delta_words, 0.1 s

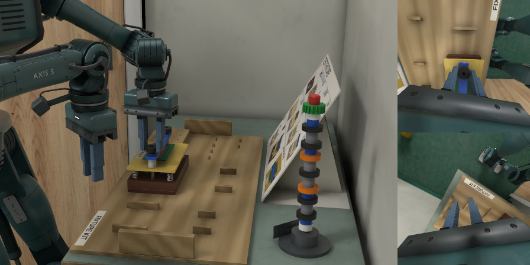R -189 401 993, 0 100 1, -59 -1 80, 23. L -101 437 1238, 0 100 0, -94 0 34, 28. Base. Camera 557, 0 31 95, 100 -1 0

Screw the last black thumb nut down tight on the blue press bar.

R right 0 L right 0 ccw 1 close 8 B500500500
